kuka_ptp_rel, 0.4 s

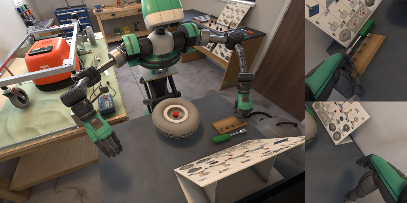R joints 76 65 -44 74 89 -78 -25, 584 -436 193, 0 0 -100, 89 46 0, 95, tips 15 -8 124, 21 102 126, 4 102 125, -12 103 122, -27 100 104. L joints 92 65 -98 98 78 -40 12, 567 263 15, 0 0 -100, -90 44 0, 12, tips 18 -27 106, 18 -66 108, 6 -43 74, -10 -41 66, -21 -39 59. Torso joints 232. Base. Camera 939 -349 690, -70 20 -69, 34 94 -7

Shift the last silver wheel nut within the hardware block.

R: PTP_REL {A1 0.02, A2 -0.06, A3 -0.01, A4 -0.12, A5 -0.01, A6 0.00, A7 -0.06}
R: GRIP(95.4)
L: PTP_REL {A1 -0.77, A2 -0.35, A3 -0.18, A4 -0.49, A5 -0.50, A6 0.82, A7 0.14}
